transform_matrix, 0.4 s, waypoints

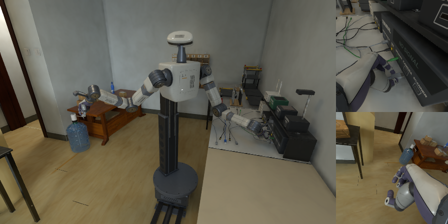R -191 -692 243, 4 -33 -94, -99 -13 0, 11, tips 17 28 106, 17 66 108, 7 43 74, -10 40 66, -21 39 59. L 602 394 40, 52 33 -79, 54 -84 1, 4, tips 15 -33 124, 16 -58 125, 7 -45 63, -10 -43 56, -22 -42 51. Base. Camera 1029 -828 719, -75 54 -39, 59 81 -1
right matrix: 0.123 -0.991 0.045 -0.191 -0.935 -0.131 -0.329 -0.692 0.332 -0.001 -0.943 0.243; gripper: 0.011; thumb: 0.017 0.028 0.106; index: 0.017 0.066 0.108; middle: 0.007 0.043 0.074; ring: -0.010 0.040 0.066; little: -0.021 0.039 0.059
left matrix: 0.662 0.536 0.524 0.602 0.425 -0.844 0.327 0.394 0.617 0.006 -0.787 0.040; gripper: 0.004; thumb: 0.015 -0.033 0.124; index: 0.016 -0.058 0.125; middle: 0.007 -0.045 0.063; ring: -0.010 -0.043 0.056; little: -0.022 -0.042 0.051
base: 0.000 0.000 0.000

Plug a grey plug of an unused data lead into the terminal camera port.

right matrix: 0.121 -0.992 0.042 -0.191 -0.935 -0.129 -0.330 -0.692 0.332 0.000 -0.943 0.243; gripper: 0.012; index: 0.018 0.066 0.108; middle: 0.007 0.043 0.073; ring: -0.010 0.041 0.066
left matrix: 0.608 0.631 0.482 0.605 0.498 -0.776 0.386 0.403 0.618 0.006 -0.786 0.040; gripper: 0.000; thumb: 0.018 -0.059 0.112; index: 0.021 -0.032 0.112; ring: -0.010 -0.043 0.055; little: -0.022 -0.042 0.050
